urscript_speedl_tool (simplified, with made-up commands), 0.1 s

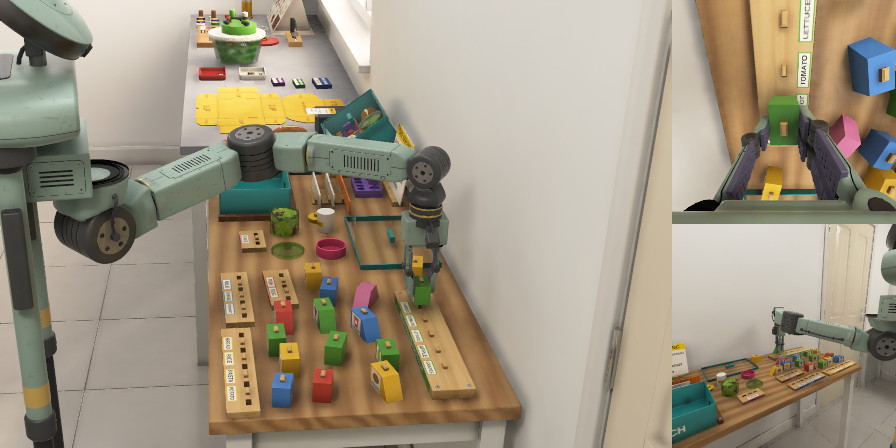R 191 856 1677, 0 100 0, -99 0 -12, 31. Base. Camera 926, 1 40 92, 100 -3 0

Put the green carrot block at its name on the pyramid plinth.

speedl(in_tool([-0.001, 0.000, 0.036, 0.00, 0.00, 0.00]), a=5)
rq_move(254)
set_base([0.000, 0.000, 0.00])
